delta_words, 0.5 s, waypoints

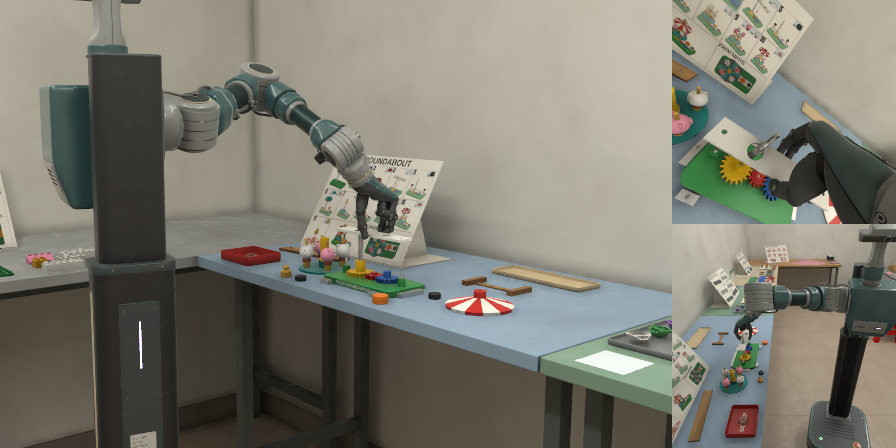R 88 298 1846, 0 100 1, 79 -1 61, 35, tips 15 20 125, 23 69 125, 6 70 125, -10 43 56, -22 42 51. Base. Camera 424, 0 15 99, 100 0 0

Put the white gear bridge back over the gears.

R left 1 down 56 tipaway 0 close 15t502519496i500490498m500492498r500500500l500500501 B500500500
